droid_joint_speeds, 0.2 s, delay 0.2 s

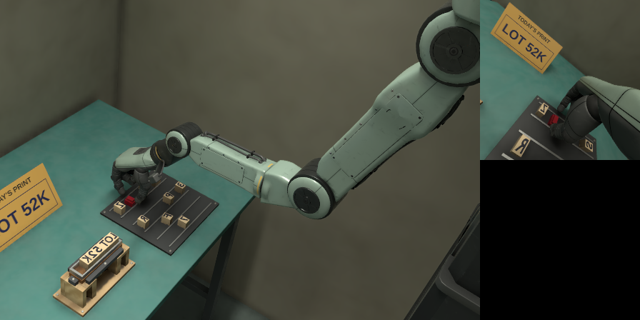R joints -1 13 71 6 -47 -11, 658 44 45, 0 0 -100, 99 15 0, 17, tips 19 31 149, 20 82 150, 8 52 89, -13 48 80. Torso joints 735. Camera -24 809 1038, 36 -69 -63, -80 -58 18

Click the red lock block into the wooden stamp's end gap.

[0.00, 0.01, -0.02, 0.00, 0.01, 0.00, 0.99, 0.000, 0.002, 0.000, 0.005, -0.017, -0.004, 0.000, 0.000, 0.000, 0.000, 0.000, 0.000, 0.000]
